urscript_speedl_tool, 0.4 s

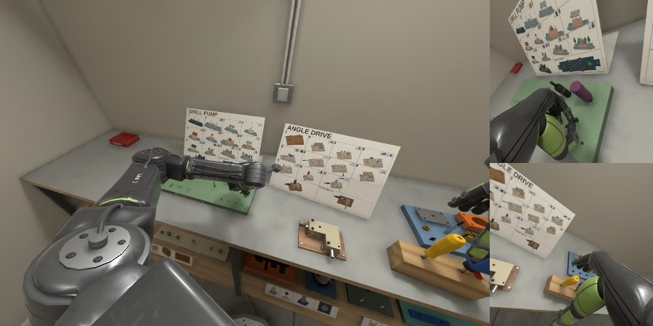R 408 283 156, 0 100 0, 58 0 81, 96, tips 15 -12 123, 21 106 124, 4 106 125, -13 107 122, -28 104 102. L -11 535 442, -1 100 0, 50 0 -87, 0, tips 18 -38 106, 19 -52 108, 7 -44 65, -10 -42 58, -21 -41 52. Base. Head 36 40. Camera 597, 0 64 77, 100 0 0

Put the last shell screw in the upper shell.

speedl(in_tool([0.000, 0.000, 0.000, 0.00, 0.00, 0.00]), a=5) # right
rq_move(0) # right
set_thumb([0.000, 0.000, 0.000]) # right
set_index([0.000, 0.000, 0.000]) # right
set_middle([0.000, 0.000, 0.000]) # right
set_ring([0.000, 0.000, 0.000]) # right
set_little([0.000, 0.000, 0.000]) # right
speedl(in_tool([-0.002, -0.001, -0.063, 0.00, 0.00, 0.00]), a=5) # left
rq_move(254) # left
set_thumb([0.000, 0.000, 0.000]) # left
set_index([0.000, 0.000, 0.000]) # left
set_middle([0.000, 0.000, 0.000]) # left
set_ring([0.000, 0.000, 0.000]) # left
set_little([0.000, 0.000, 0.000]) # left
set_base([0.000, 0.000, 0.000])
set_head([0.00, 0.00])
